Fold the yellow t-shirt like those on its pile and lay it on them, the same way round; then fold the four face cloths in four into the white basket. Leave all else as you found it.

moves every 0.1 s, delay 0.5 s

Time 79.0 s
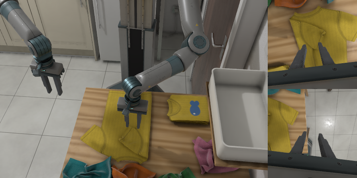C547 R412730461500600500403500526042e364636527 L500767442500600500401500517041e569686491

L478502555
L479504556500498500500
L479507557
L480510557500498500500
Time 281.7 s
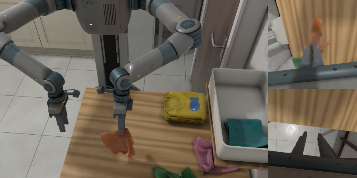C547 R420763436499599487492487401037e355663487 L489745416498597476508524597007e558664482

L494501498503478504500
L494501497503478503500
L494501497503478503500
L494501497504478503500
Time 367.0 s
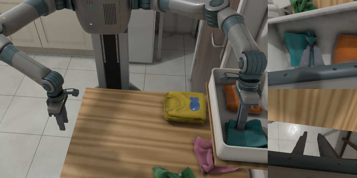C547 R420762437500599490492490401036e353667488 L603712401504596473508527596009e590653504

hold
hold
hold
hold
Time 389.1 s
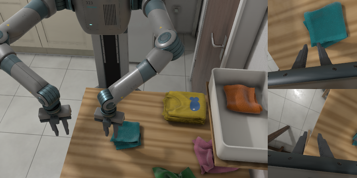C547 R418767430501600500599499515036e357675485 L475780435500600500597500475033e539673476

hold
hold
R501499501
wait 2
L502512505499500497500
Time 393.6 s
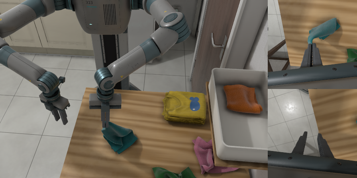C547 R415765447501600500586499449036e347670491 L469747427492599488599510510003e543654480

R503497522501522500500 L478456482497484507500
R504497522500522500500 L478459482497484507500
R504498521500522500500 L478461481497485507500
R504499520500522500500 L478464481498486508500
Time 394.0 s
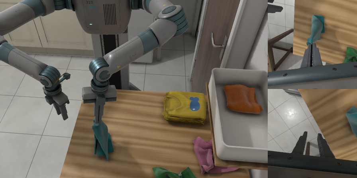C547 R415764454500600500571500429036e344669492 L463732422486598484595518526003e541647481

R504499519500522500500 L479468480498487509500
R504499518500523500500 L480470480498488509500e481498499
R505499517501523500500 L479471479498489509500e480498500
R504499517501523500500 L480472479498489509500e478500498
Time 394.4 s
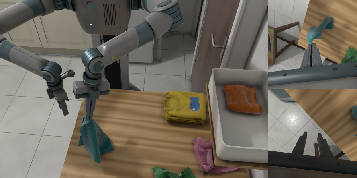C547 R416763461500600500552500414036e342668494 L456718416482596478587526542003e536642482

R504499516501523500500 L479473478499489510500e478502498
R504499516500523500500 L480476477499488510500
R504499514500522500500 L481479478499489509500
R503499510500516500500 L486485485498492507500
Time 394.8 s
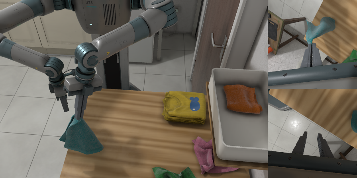C547 R417763467500600500528499404036e341668494 L448708409477594474578534553003e530640482

R502499506
L498496498
hold
hold
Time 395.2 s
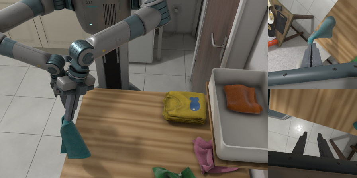C547 R418763472501600500503500400036e341668495 L442700401471591470567542562003e524639482

hold
hold
hold
hold
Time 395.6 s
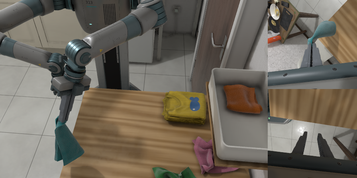C547 R418763473501600500492500400036e341668495 L439697398468589467561546564003e520639482

hold
hold
hold
hold
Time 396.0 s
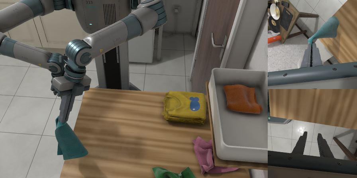C547 R418763473501600500492500400036e341668495 L439697398468589467561546564003e520639482

hold
hold
hold
hold
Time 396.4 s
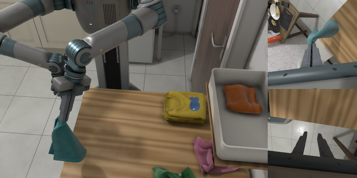C547 R418763473501600500492500400036e341668495 L439697398468589467561546564003e520639482

hold
hold
hold
hold
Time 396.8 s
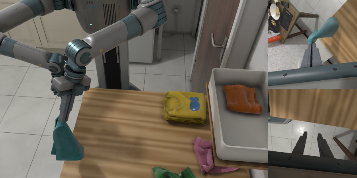C547 R418763473501600500492500400036e341668495 L439697398468589467561546564003e520639482

hold
hold
hold
hold
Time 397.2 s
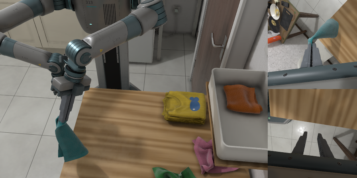C547 R418763473501600500492500400036e341668495 L439697398468589467561546564003e520639482

hold
hold
hold
hold
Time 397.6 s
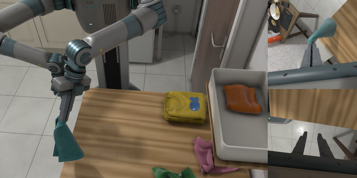C547 R418763473501600500492500400036e341668495 L439697398468589467561546564003e520639482

hold
hold
hold
hold
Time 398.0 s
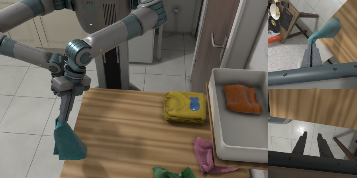C547 R418763473501600500492500400036e341668495 L439697398468589467561546564003e520639482

hold
hold
hold
hold
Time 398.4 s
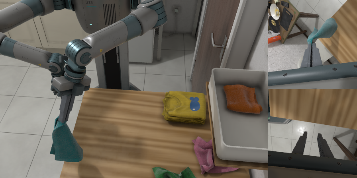C547 R418763473501600500492500400036e341668495 L439697398468589467561546564003e520639482

hold
hold
hold
hold
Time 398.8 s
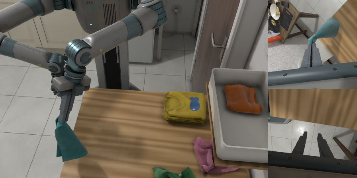C547 R418763473501600500492500400036e341668495 L439697398468589467561546564003e520639482

hold
L505508505
L509517509
L513526513
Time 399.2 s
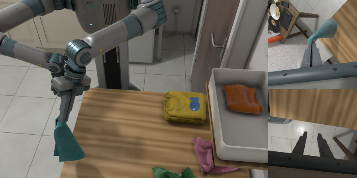C547 R418763473501600500492500400036e341668495 L439697398468589467561546564003e520639482

L516529516
L519530520501500500500e524504500
L522530524502500499500e526504501
L525530529e528500503
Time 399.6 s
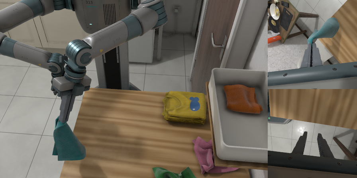C547 R418763473501600500492500400036e341668495 L439699398469589467561546564003e521639482

L528531532502500499500e532502503
L531533533502500499500
L532533534502500499500
L532535534502499499500
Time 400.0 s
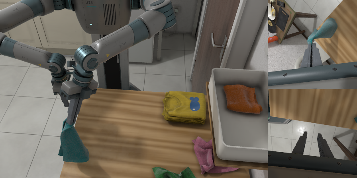C547 R418763473501600500492500400036e341668495 L444708403469589467561546564003e529641481

L531536534502498498500
L530536534502498498500e523504505
L530537533502498498500e521505505
L530537533502498499500e521506505
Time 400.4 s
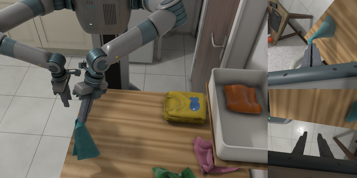C547 R418763473501600500492500400036e341668495 L453719413470590468562544565003e539640483

L531538533502498499500
L531538534502497499500
L530539534502496499500e528525502
L530539534502495499500e529529502
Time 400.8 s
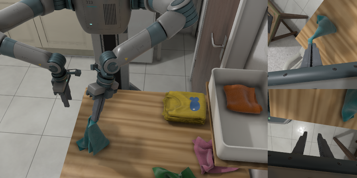C547 R419763473501600500492500400036e341668495 L462731423472591469562542567003e550641485

L530538533502495499500
L530537533501494499500
L530537533501494499500e528532505
L529537533501493499500e531541506
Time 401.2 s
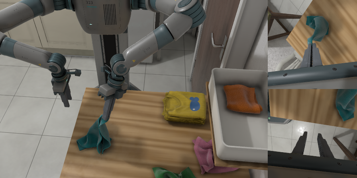C547 R419763473501600500492500400036e341668495 L472743434474592470561540569003e557642488

L529537532501492500500
L529536532500491500500
L529536532500491500500
L528534532500491500500
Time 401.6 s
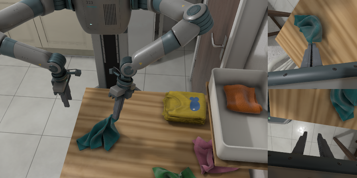C547 R419763473501600500492500400036e341668495 L481756444476592470557538573003e567651489

L527532531500490500500
L527529529501489499500
L526527528501488499500
L525525527502487499500
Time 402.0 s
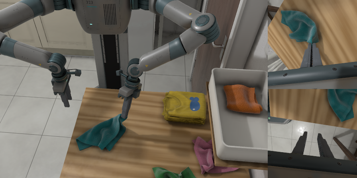C547 R419763473501600500492500400036e341668495 L491768454479593468550538578003e577663492

L524524527502486499500
L523521526502486499500
L521518525502487499500
L515512518
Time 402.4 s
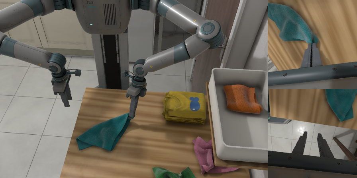C547 R419763473501600500492500400036e341668495 L500779464483593467542537583003e584674495

L509506510501495500500
L503502504
L501500502500499500500
hold
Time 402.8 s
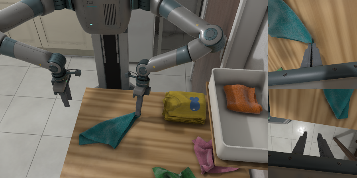C547 R419763473501600500492500400036e341668495 L507787473489594467529535589003e589682499

L500499501
hold
hold
hold
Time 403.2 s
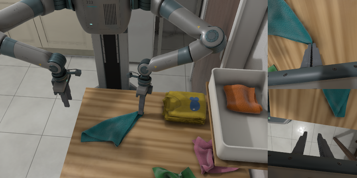C547 R419763473501600500492500400036e341668495 L510789476491594467524534591003e591686502

L498499500e496496496
Le496496496
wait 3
R510499490500492500500
R520500478500485500500e526498484
R529500469500478500500e534500479
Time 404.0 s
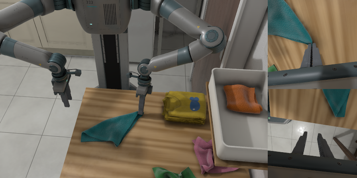C547 R419763473500600500492500400036e341668495 L510789476491594467524535591003e591686501

R533501466500476500500e538501478
R535500466499475500500
R536501467499475500500
R537501468499475500500
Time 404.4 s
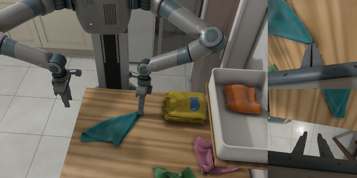C547 R420763472501600500496500400036e341668494 L510789476491594467524534591003e590685501

R538502469499476500500
R540503470499476499500
R540505471499477499500
R542507472499478499500e546513486
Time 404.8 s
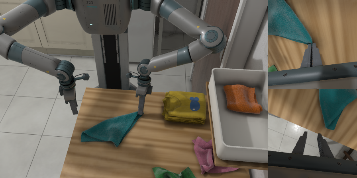C547 R431764461500600501522501402036e353668488 L510789476491594467524534591003e590685501

R543509472499478500500e551513487
R544511472499478500500e553516489 Le500501500
R545514473499478500500e555519490
R546516474499478499500
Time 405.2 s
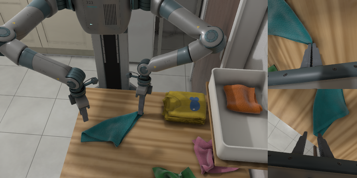C547 R443765450500600501548501412036e366671482 L510789476491594467524534591003e590685501

R547517474499478499500
R548519475499478499500
R546519477499479500500
R534514485499485500500
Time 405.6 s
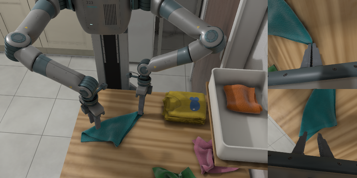C547 R457768441500600501568501427036e382675478 L510789476491594467524534591003e590686501

hold
hold
R500500500499499499500
hold
